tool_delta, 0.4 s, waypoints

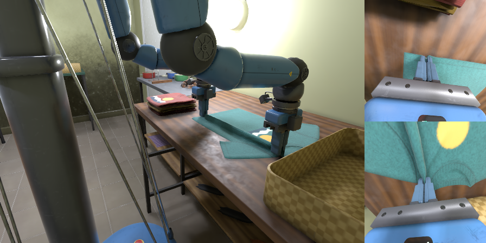R 276 302 550, 0 100 1, 88 0 47, 6. L 89 302 895, 0 100 0, 88 0 47, 5. Base. Camera 324, -1 35 94, 100 2 0

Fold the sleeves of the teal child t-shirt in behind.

R500505475499499499501 L500505476500500500502 B500500500
